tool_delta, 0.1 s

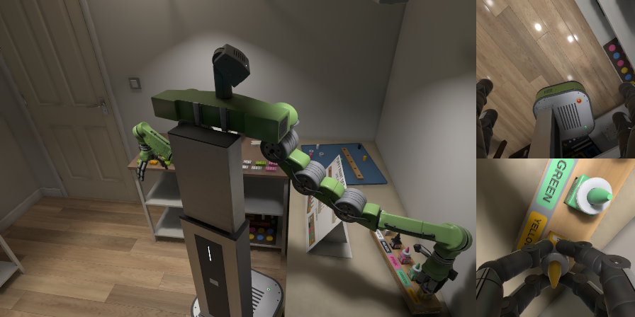R 619 968 623, 0 100 0, 88 0 47, 2, tips 19 -10 145, 18 8 145, -18 7 145, -18 -6 145. L -518 899 1318, 0 100 0, 73 0 68, 126, tips 18 74 147, 18 -74 147, -18 -74 147, -18 74 147. Base. Camera 1061, -3 54 84, 100 5 0

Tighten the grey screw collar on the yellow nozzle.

R499500499500500543498t499508497i500489495m500488495r500510495 L500500500500500500500 B500500500
